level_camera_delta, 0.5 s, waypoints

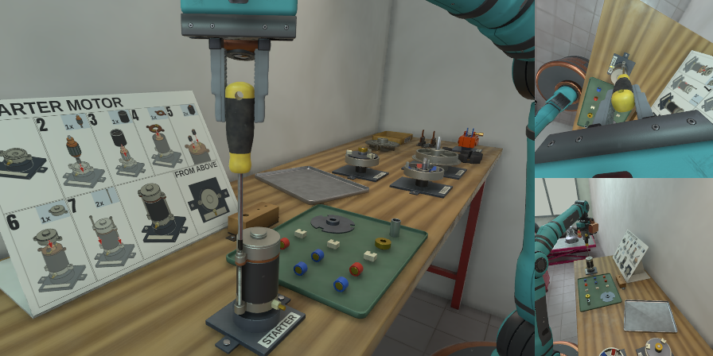R -28 48 407, 0 100 0, -100 0 0, 30. Camera 339, 1 29 96, 100 -3 0

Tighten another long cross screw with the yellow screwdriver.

R499505499500410500493
